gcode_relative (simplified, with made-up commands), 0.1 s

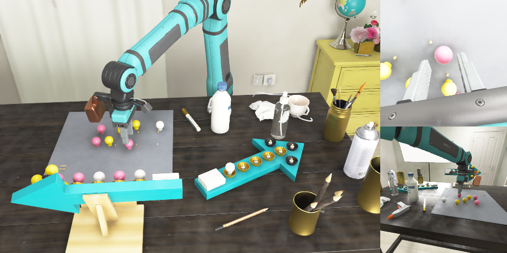R 696 -156 59, 0 0 -100, 98 18 0, 40. Camera 1551 369 834, -75 -27 -60, -33 94 0

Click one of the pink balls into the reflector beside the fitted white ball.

G91 G1 X0.0 Y0.1 Z-3.8
